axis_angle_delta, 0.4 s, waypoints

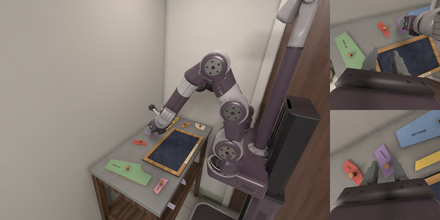R 582 -33 54, 54 -15 -83, -27 -96 -1, 40. L 442 156 197, 55 -28 -79, -46 -89 0, 40. Base. Camera 24 760 691, 45 -78 -44, -86 -51 3

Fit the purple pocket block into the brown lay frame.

right position: 0.0 -0.1 -2.8
left position: 0.0 0.0 0.0; rotation: 1.00 0.09 0.03 0.1
base: 0.0 0.0 0.0
